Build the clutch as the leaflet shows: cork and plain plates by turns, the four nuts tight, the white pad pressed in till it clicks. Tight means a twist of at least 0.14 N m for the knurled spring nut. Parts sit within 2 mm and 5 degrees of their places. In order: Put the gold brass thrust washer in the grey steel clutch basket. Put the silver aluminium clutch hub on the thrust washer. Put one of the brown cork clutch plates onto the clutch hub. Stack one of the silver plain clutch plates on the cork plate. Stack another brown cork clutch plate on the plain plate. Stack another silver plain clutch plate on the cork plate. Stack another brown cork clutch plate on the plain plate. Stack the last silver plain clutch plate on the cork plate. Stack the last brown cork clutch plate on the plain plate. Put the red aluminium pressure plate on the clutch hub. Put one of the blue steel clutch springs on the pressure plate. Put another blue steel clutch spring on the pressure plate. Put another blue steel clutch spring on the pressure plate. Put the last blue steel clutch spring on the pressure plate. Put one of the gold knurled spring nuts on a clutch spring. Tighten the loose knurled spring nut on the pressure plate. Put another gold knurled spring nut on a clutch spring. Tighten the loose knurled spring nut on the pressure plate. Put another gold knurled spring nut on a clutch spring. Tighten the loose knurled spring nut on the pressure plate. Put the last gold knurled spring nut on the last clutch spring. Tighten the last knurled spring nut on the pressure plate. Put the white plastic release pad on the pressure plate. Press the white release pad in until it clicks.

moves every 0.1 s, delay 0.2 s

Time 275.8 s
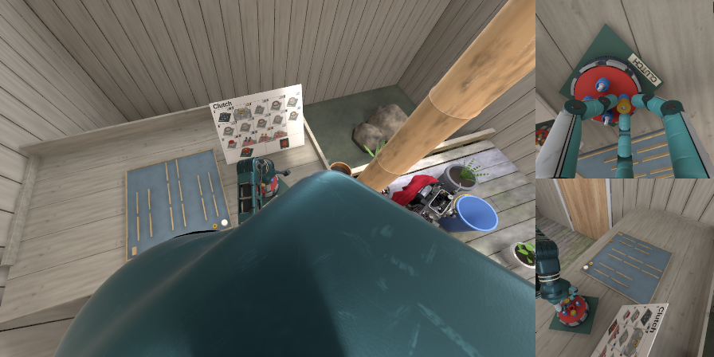C563 R493696341500600499449499414025t500479652i518510652m482510653e487641261 E447563

R500500500
R500500500500500500500
hold
Rt500502500i498499500m503498500
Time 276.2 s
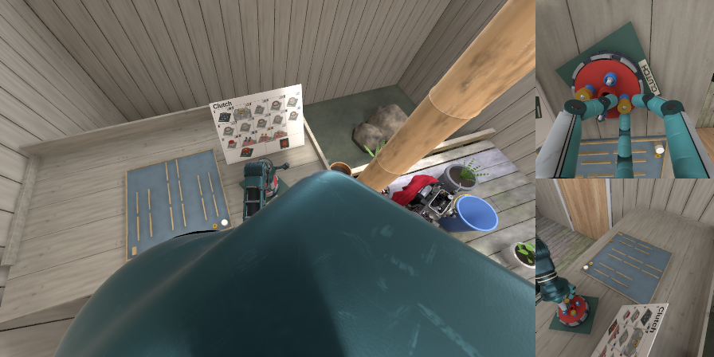C563 R494696342500600500471500404025t500479652i518510652m482510653e488642259 E447563

Rt500504500i496498500m505497500
R500500499500501500500t500504500
Rt500501500i499500500m501499499
R500500500499502500500t500503498i496498498m505497497
